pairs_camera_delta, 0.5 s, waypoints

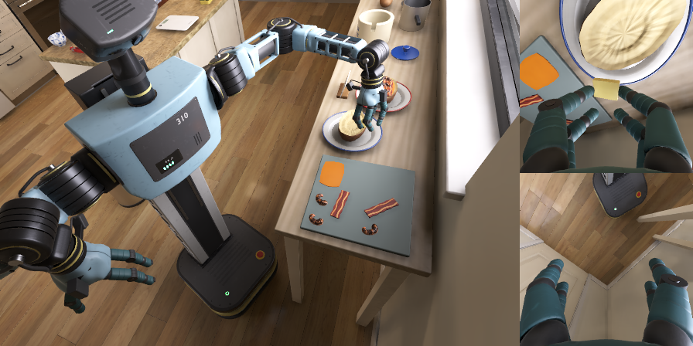R -277 211 544, 12 61 78, 93 -35 13, 112, tips 19 -66 131, 19 66 131, -19 66 131, -19 -66 131. L 360 -162 936, 21 75 63, 78 -52 36, 29, tips 19 22 131, 19 -24 131, -19 -19 131, -19 19 131. Base. Camera 788, -12 -61 -78

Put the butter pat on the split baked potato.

R: position x=+0 y=+0 z=+0 thumb thumb_x=+0 thumb_y=+0 thumb_z=+0 index index_x=+0 index_y=+0 index_z=+0 middle middle_x=+0 middle_y=+0 middle_z=+0 ring ring_x=+0 ring_y=+0 ring_z=+0 | L: position x=-24 y=-37 z=+45 rotation rx=+2.9 ry=+10.9 rz=+8.6 grip=-14 thumb thumb_x=+0 thumb_y=-1 thumb_z=+0 index index_x=+0 index_y=+3 index_z=-1 middle middle_x=+0 middle_y=-1 middle_z=+0 ring ring_x=+0 ring_y=+0 ring_z=+0 | base forward=+0 left=+0 turn_left=+0.0
